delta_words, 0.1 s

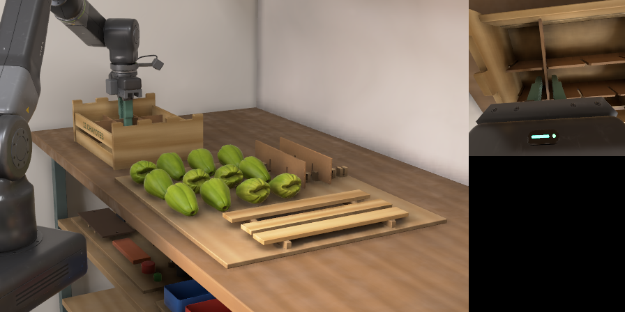R -269 452 1922, 0 100 0, 48 -1 -88, 20. Camera 505, 0 27 96, 100 -1 0

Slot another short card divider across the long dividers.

R right 2 up 37 near 2 ccw 2
